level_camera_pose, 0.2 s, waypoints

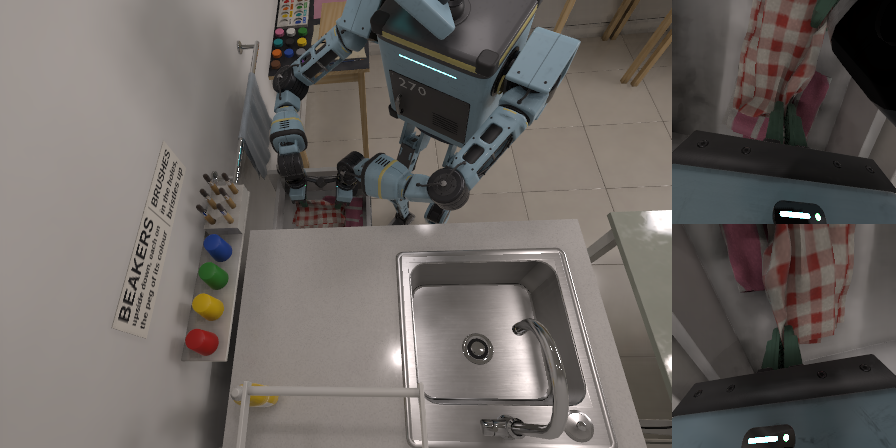R -244 1165 677, 3 99 -10, 0 -10 -99, 4. L -121 1150 656, -30 95 -9, 0 10 100, 4. Base. Camera 1975, -10 89 45, 99 11 0
R439791419503599490500490401004 L470788414470595491500510600004 B500500500

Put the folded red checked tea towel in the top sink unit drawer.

R439791420503600493500493400004 L470788414469595493500507600004
